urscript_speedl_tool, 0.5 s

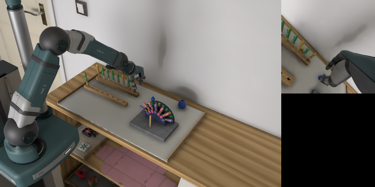R -15 928 1252, 11 99 -1, 60 -5 80, 15, tips 15 26 125, 15 67 126, 6 44 75. Base. Camera 1075, 0 62 79, 100 0 0

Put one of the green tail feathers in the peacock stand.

speedl(in_tool([0.171, 0.095, 0.015, 0.10, 0.21, 0.02]), a=5)
rq_move(211)
set_thumb([0.000, 0.000, 0.000])
set_index([0.000, 0.003, 0.000])
set_middle([0.000, 0.000, 0.000])
set_base([0.000, 0.000, 0.000])
